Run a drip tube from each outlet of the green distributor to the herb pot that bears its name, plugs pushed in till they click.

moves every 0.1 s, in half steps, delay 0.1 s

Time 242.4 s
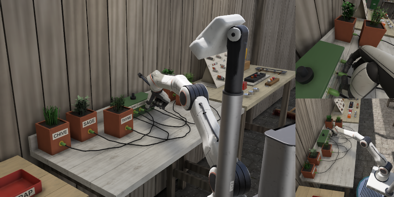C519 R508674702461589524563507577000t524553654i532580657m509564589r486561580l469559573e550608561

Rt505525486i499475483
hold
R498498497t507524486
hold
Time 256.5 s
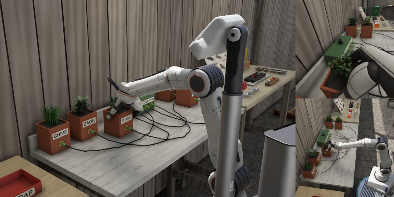C519 R466655639449576540560498580107t522496678i529624678m505625678r482625673l461625655e553578515

R504450500506500499500t501547501i500474498m501485497r500494499
R524444502506498499500
R549448503
R574448507
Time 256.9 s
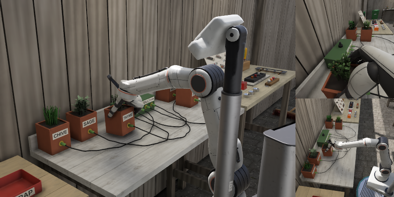C519 R470649641450575542560495580105t517498678i529624678m505625678r481625673l459626655e556576513

R579460511500500500500
R564474510
R544492507
R522498501
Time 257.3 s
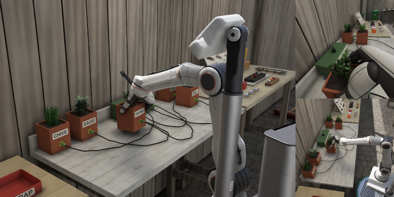C519 R483647643450575542560495580105t516499678i529624678m505625678r481626673l459627655e562575510

R512500497
R507504496
R505506497
R504504495
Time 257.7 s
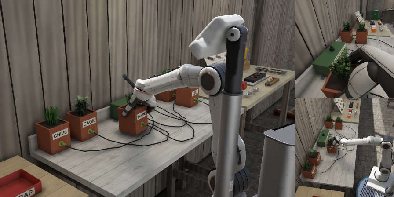C519 R484651643450575542560495580105t516499678i529624678m505625678r481626673l459627655e561575510

R504502495
hold
R503498498
hold
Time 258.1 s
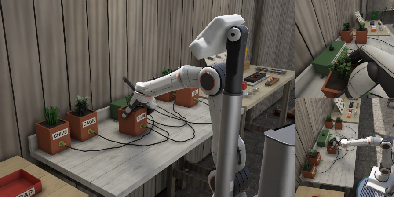C519 R484653643450575543560494580105t517498678i529624678m505625678r481625673l459626655e561575511

hold
R501508502t502522503i500487500m500492499r501497500l501498501
R500506500t499500500i500499500m500499500r499500500l500501500
R502502499t500499500i500501500m500501500r500501500
R502498496t501500500i500501500m500501500r500502500
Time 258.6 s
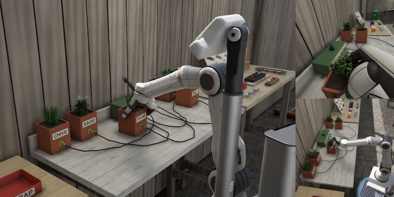C519 R484653643449574544560494580108t515496677i529625678m505626678r481626673l459627655e561575511

R504502495t502500501i500502500m500502500r500502500l501499500
R506504494t501499500i500502500m500503500r500503500
R519498484495500503500t503493499i501514500m501513500r500512500l501507497
R537490473491502505500t504492498i501516500m501519499r501518500l500515494
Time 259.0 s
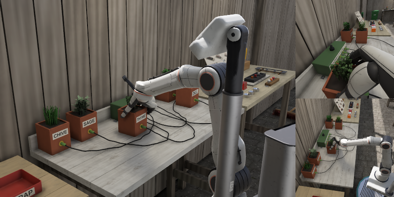C519 R484652643450575543560494580114t517492677i529628678m505628678r481629673l459628654e561575511

R553476464493500504500i501510500m501514499l501516493
R561466454i500505499r501507500
R566462447497500499500
R558464442
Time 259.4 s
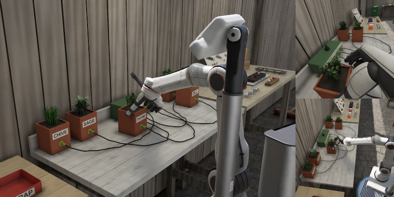C519 R493647636447575540560499580136t521485675i530644678m506646678r482646673l460644647e569573501

R516478430500500500500t501501500
R471494417501500502500t501502500
R439506418501500502500t500502501
R426506423501500502500
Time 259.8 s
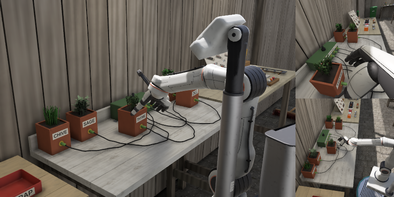C519 R497642621447574541561499580136t521486675i529646677m506646677r482647673l461645647e579572489

R418506430499500503500
R417508435499500503500
R412508439499498503500
R408508441502498503500
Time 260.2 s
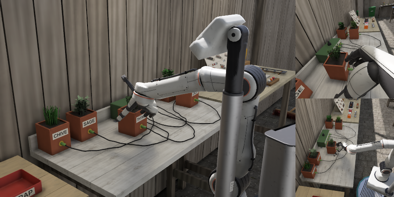C519 R481643605446573543562499578136t521487676i529646677m506646677r482647673l461645647e578572491

R406506444
R405506450500498504500
R402504454500498504500
R402506456502498503500
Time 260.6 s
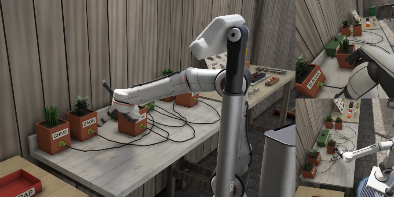C519 R461644594445571544562499578136t521487676i529646677m506646677r482647673l461645647e569572497

R401504459502498503500
R400504465500498504500
R402504468500498504500
R398504470502498503500
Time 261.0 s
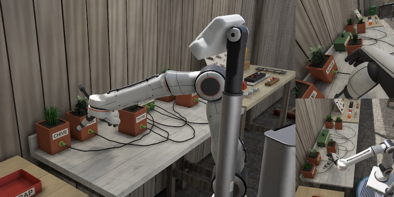C519 R439645585444569545563499578136t521487676i529646677m506646677r482647673l461645647e552575500

R398502477503498505500
R408500483
R445500491
R482498497
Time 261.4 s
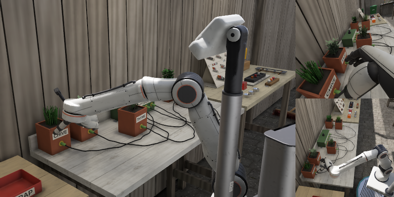C519 R417646580443568546563499578136t521487676i529646677m506646677r482647673l461645647e534582502

hold
R504496500501500502500
hold
hold
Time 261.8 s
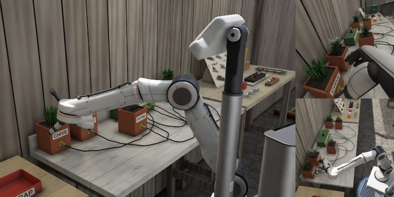C519 R414646579442567546562500578136t521487676i529646677m506646677r482647673l461645647e532583502

hold
hold
R504496500
hold
R503496501
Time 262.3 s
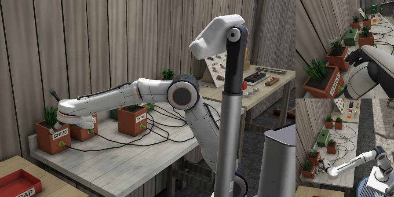C519 R414646579442567547562500578136t521487676i529646677m506646677r482647673l461645647e532583502

hold
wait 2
R476500522493500492500
R448504545485500483500
R440516555487500487500
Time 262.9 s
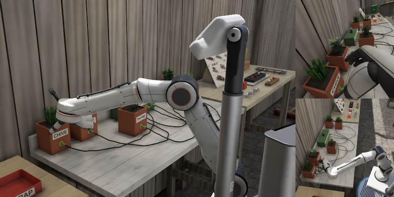C519 R412646581444569545562500578136t521487676i529646677m506646677r482647673l461645647e530585503

R444524550494500494500
R454524539
R456520536
R465516530
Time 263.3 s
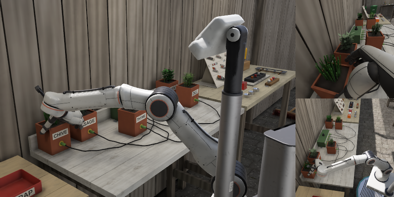C519 R400652591450576541563500578136t521487676i529646677m506646677r482647673l461645647e515597510

R474510523
R488502512
R499498505
Rt501501500
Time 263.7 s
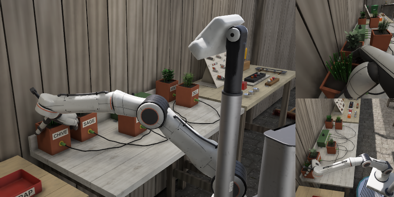C519 R394655596449576541563500578136t521486676i529646677m506646677r482647673l461645647e508604513

hold
Rt501503501i500495501m500497501r500498500
Rt500502501i500490501m500491501r500493500l500497502
Ri500487500m500488500r500489500l500493504
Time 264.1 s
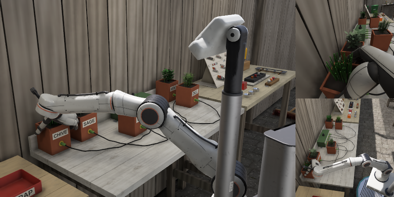C519 R394655596449575541563500578136t521486676i529642678m506644678r482646673l461645647e508604513

Ri501489500m500489500r500489500l500494503
Rt501500500i501490500m500489500r500489500l500493503
Ri500488500m500488500r500489500l500493503
Ri500489500m500488500r500489500l500495502
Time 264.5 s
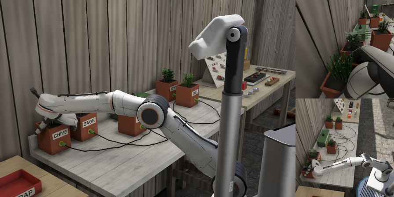C519 R394654596449575541563500578119t521485675i530625678m506626678r483629673l461635652e509604513

Ri500501500m500488500r500488500l500493503
Rt500513503i500498500m500500499r500494500l500489502
Rt500533506i499489500m500497499r500498500
Rt501550505i499478499m500491498r500496500
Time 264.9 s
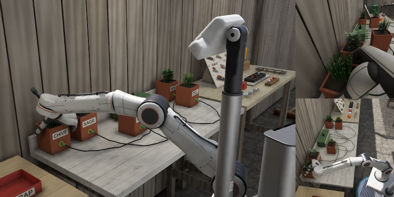C519 R394654597449575541563500578114t522488676i530623678m506623678r482622673l461624655e509604513

Rt501552503i499474498m500486498r500493499l500496501
Rt500548502i499472498m500485498l500496501
hold
Rt499545502l501495501
Rt498545502l501496501
hold
R503498501
R503488501
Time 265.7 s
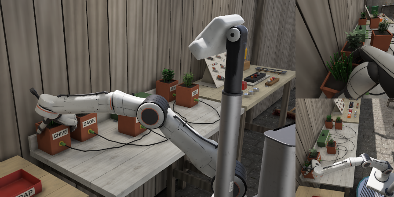C519 R394654596449575542562499578107t523496678i529624678m505624678r482624673l461624655e508604513

R502474499502500499500
R502462496503500498500t498544502l501495501
R506450494503500498500
R527444484504502500500t503547501i501473498m501486498r501493500l501496501
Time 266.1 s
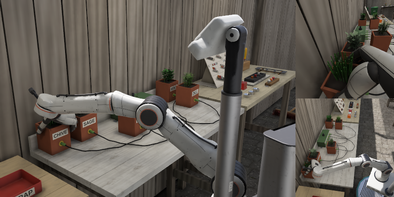C519 R393654596450576542563498578107t520497678i528624678m505625678r481625673l460624655e508605512

R555448467504502500500
R582446453502502499500
R590456448
R593470449497504499500
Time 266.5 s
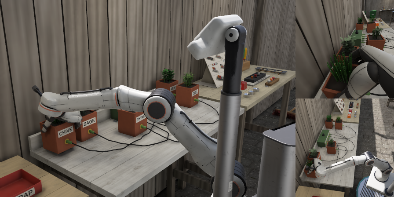C519 R402648591451575545563495577105t517498678i528624678m505624678r481625673l459625655e516595508

R591482453499506498500
R591480453
R590478451497504499500
R581476456497504499500
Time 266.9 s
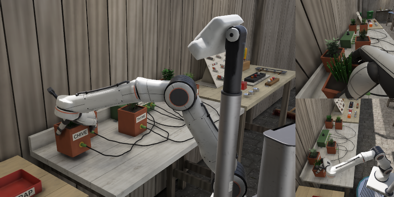C519 R421647581452575546565494576105t517498678i528624678m505624678r481625673l459625655e533583502

R568480462
R551486472
R535492481
R519500489
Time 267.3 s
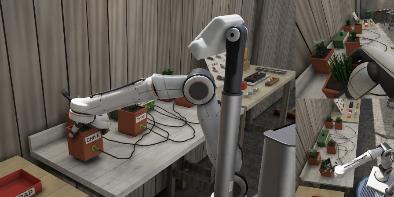C519 R435647573453575547566495575105t517498678i528624678m505624678r481625673l459625655e546577499

R509504495
R505506497
R505506497
R507496496
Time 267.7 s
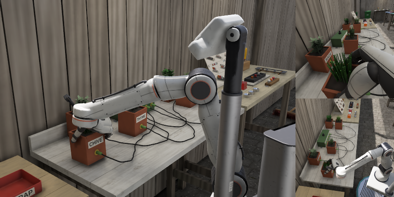C519 R437652572453575547566495575105t517498678i528624678m505624678r481625673l459625655e546577499

hold
R504494500
hold
R504494500497502499500
R504488500
